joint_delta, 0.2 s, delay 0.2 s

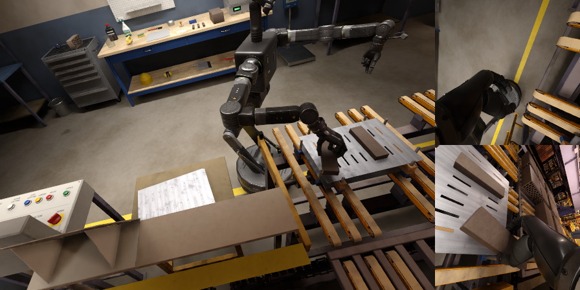R joints 79 85 -78 102 73 -56 4, 462 -492 295, 4 -24 -97, 98 22 -1, 53, tips 16 12 125, 24 80 125, 7 80 125, -10 42 56, -22 42 51. L joints 84 24 -66 47 77 -107 112, 595 210 304, -8 -65 -75, 9 -76 65, 28, tips 15 -25 124, 24 -68 125, 6 -69 125, -10 -40 66, -22 -39 59. Torso joints 376. Base. Camera 422 -1204 1065, -42 57 -70, 89 42 -18

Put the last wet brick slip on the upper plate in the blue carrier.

R540375449476560530385485t500520497i499490499m500490498r500500500l500500500 L500502500504501499503500t500500501i500500500m500500500r500500500l500500500 B500500500
